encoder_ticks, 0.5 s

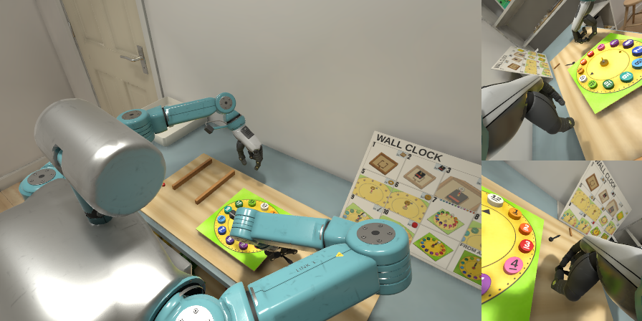R joints 110 34 -116 135 52 -95 133, 432 -163 58, 0 -1 -100, 88 -47 0, 2, tips 18 34 106, 18 58 108, 6 44 65. L joints 99 22 -84 54 116 -71 -58, 626 101 125, 0 -1 -100, -8 100 -1, 19, tips 15 -23 124, 15 -71 125, 6 -43 74. Torso joints 227. Base. Camera -8 -421 801, 58 52 -62, 64 -77 -4
3305,2432,729,3580,2645,968,3559,2,18,34,106,18,58,108,6,44,65,3169,2303,1087,2667,3372,1244,1384,19,15,-23,124,15,-71,125,6,-43,74,227,0,0,2048

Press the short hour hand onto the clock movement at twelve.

3371,2456,700,3538,2565,1344,3082,0,19,40,103,20,50,104,6,45,63,3169,2304,1086,2668,3371,1245,1385,19,15,-23,124,15,-70,125,6,-44,73,227,0,0,2048
